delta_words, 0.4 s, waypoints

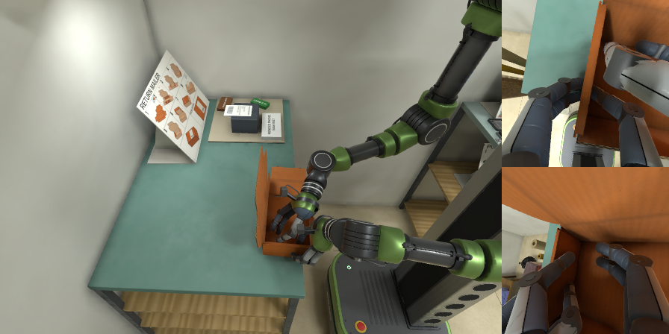R 68 738 429, -61 69 -39, -13 40 91, 30, tips 0 -24 146, 12 23 147, -12 23 146. L 119 756 378, -50 87 -1, 0 1 100, 3, tips 0 11 143, 12 -9 144, -12 -11 143. Base. Camera 1646, -1 73 69, 100 2 0

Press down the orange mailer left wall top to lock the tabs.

R left 2 up 25 near 12 tipaway 0t500500500i500500500m500500500 L right 1 down 5 near 1 tipaway 3 tipright 1 close 3t500481490i500510496m500516493 B500500500
